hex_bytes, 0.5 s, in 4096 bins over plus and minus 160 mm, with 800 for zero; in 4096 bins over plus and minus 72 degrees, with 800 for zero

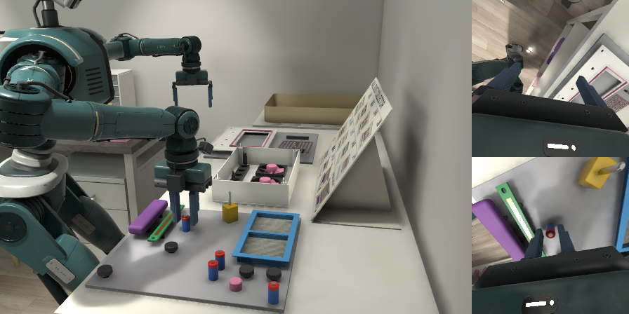R -115 423 855, 0 100 0, 95 0 -31, 29. L -159 329 1576, 0 100 -1, 100 0 10, 110. Base. Camera 462, -1 32 95, 100 2 0

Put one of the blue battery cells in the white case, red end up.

7FF801805800800800FF5800800800800800800000800800800
